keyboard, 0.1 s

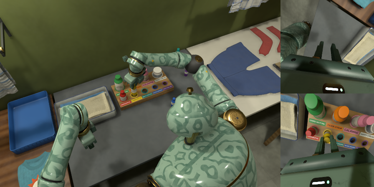R -68 845 697, -14 98 14, 64 -2 77, 18. L -235 776 347, 0 100 1, -59 -1 81, 25. Base. Camera 967, -3 80 60, 100 4 0

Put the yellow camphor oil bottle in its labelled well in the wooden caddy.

R> a1 f2 s1 x4
